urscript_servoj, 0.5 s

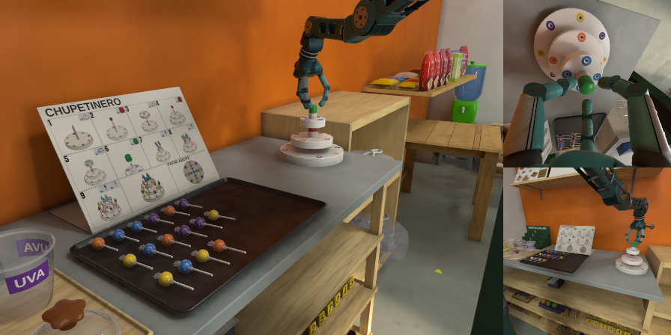R joints 8 55 38 4 -69 171, 644 -76 1008, -27 0 -96, -96 -1 27, 40, tips 0 -29 153, 25 14 152, -24 14 152. Torso joints 802. Base. Camera -361 793 1237, 80 -50 -33, -53 -85 -1
servoj([0.1364, 0.9637, 0.6595, 0.0688, -1.2052, 2.9821])
rq_move(185)
set_thumb([0.000, -0.029, 0.153])
set_index([0.025, 0.014, 0.152])
set_middle([-0.024, 0.014, 0.152])
set_torso([0.802])
set_base([0.000, 0.000, 0.0000])

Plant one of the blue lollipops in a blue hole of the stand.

servoj([0.1343, 0.9413, 0.7957, 0.0686, -1.3174, 2.9836])
rq_move(193)
set_thumb([0.000, -0.025, 0.153])
set_index([0.021, 0.012, 0.153])
set_middle([-0.023, 0.013, 0.152])
set_base([0.000, 0.000, 0.0001])
